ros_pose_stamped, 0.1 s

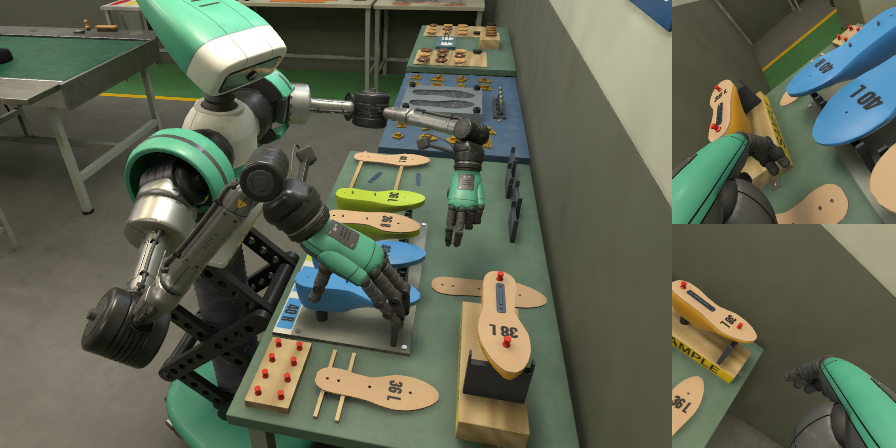R 429 -430 332, 0 0 -100, 100 0 0, 96, tips 15 -12 123, 21 106 124, 4 106 125, -13 107 122, -28 104 102. L 557 33 148, -2 -1 -100, -3 100 -1, 67, tips 15 -6 124, 24 -88 125, 6 -88 125, -10 -40 66, -22 -39 60. Base. Camera 530 -924 802, -20 80 -56, 97 23 -3
right_pose: {position: {x: 0.4290, y: -0.4296, z: 0.3322}, orientation: {x: 0.707, y: 0.707, z: 0.000, w: 0.000}}
right_gripper: {position: 0.0960}
right_thumb: {thumb_x: 0.0149, thumb_y: -0.0120, thumb_z: 0.1231}
right_index: {index_x: 0.0211, index_y: 0.1056, index_z: 0.1242}
right_middle: {middle_x: 0.0039, middle_y: 0.1063, middle_z: 0.1253}
right_ring: {ring_x: -0.0125, ring_y: 0.1067, ring_z: 0.1216}
right_little: {little_x: -0.0281, little_y: 0.1044, little_z: 0.1022}
left_pose: {position: {x: 0.5568, y: 0.0333, z: 0.1484}, orientation: {x: 0.013, y: -1.000, z: 0.006, w: 0.009}}
left_gripper: {position: 0.0669}
left_thumb: {thumb_x: 0.0149, thumb_y: -0.0058, thumb_z: 0.1242}
left_index: {index_x: 0.0240, index_y: -0.0878, index_z: 0.1249}
left_middle: {middle_x: 0.0061, middle_y: -0.0876, middle_z: 0.1251}
left_ring: {ring_x: -0.0101, ring_y: -0.0401, ring_z: 0.0657}
left_little: {little_x: -0.0218, little_y: -0.0391, little_z: 0.0599}
base: {forward: 0.0000, left: 0.0000, turn_left: 0.000}

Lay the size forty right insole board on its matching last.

right_pose: {position: {x: 0.4291, y: -0.4297, z: 0.3320}, orientation: {x: 0.707, y: 0.707, z: 0.000, w: 0.000}}
left_pose: {position: {x: 0.6016, y: 0.0246, z: 0.1280}, orientation: {x: 0.014, y: -1.000, z: 0.005, w: 0.003}}
left_gripper: {position: 0.0671}
left_thumb: {thumb_x: 0.0150, thumb_y: -0.0057, thumb_z: 0.1242}
left_index: {index_x: 0.0239, index_y: -0.0880, index_z: 0.1249}
left_middle: {middle_x: 0.0060, middle_y: -0.0878, middle_z: 0.1251}
left_little: {little_x: -0.0215, little_y: -0.0392, little_z: 0.0600}
